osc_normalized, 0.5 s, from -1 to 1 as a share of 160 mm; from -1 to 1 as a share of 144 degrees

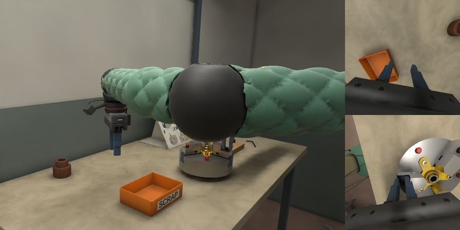R 630 98 126, -1 -1 -100, 98 20 -1, 15. L 851 450 151, 0 0 -100, 87 -50 0, 46. Base. Camera 208 1048 451, 57 -80 -21, -81 -59 5

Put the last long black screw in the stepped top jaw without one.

[-0.034, -0.007, -0.001, 0.001, 0.000, 0.369, 0.72, 0.000, 0.000, 0.000, 0.000, 0.000, 0.000, 0.17, 0.000, 0.000, 0.000]
